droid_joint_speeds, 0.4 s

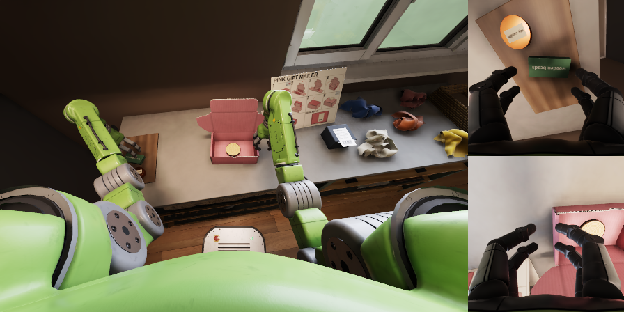R joints -8 -11 77 48 119 149 37, 508 -141 132, 0 0 -100, 1 100 0, 30, tips 19 -23 146, 18 23 146, -18 23 146, -18 -23 146. L joints 39 21 41 45 52 -136 -89, 497 525 97, 0 -1 -100, 20 98 -1, 93, tips 18 54 146, 18 -55 146, -18 -54 146, -18 54 146. Torso joints 714. Base. Head 0 60. Camera 100 2 744, 50 0 -87, 0 -100 0

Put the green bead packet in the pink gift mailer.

[0.00, 0.00, 0.00, 0.00, 0.00, 0.00, 0.00, 0.76, 0.000, 0.000, 0.000, 0.000, 0.000, 0.000, 0.000, 0.000, 0.000, 0.000, 0.000, 0.000, 0.03, 0.07, -0.05, -0.04, -0.03, 0.03, -0.07, 0.26, 0.000, 0.000, 0.000, 0.000, 0.000, 0.000, 0.000, 0.000, 0.000, 0.000, 0.000, 0.000, 0.000, 0.000, 0.000, 0.000, 0.00, 0.00]
